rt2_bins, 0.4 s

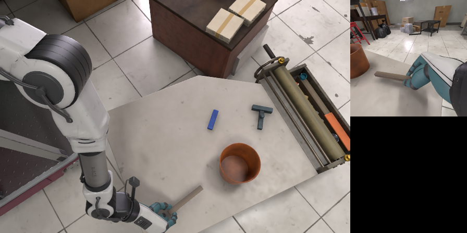R 551 -682 42, 59 0 -81, 0 -100 0, 2, tips 16 35 124, 16 61 125, 6 44 67, -10 40 59. Camera 518 -749 969, 23 31 -92, 81 -59 0

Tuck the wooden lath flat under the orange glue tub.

0 129 128 129 128 128 128 255 128 128 128 128 128 128 128 128 126 128 129 127
